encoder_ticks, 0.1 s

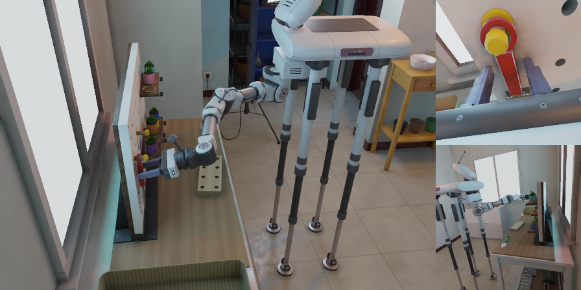R joints -33 102 -106 50 -147 79 92, 823 580 296, 97 3 -24, 3 -100 -1, 46. Torso joints 620. Base. Camera 669 1679 1116, -8 -83 -55, -100 9 0
1667,3207,838,2617,371,2942,3100,46,620,0,0,2048

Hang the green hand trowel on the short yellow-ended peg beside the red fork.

1672,3211,840,2637,371,2956,3106,46,620,0,0,2048
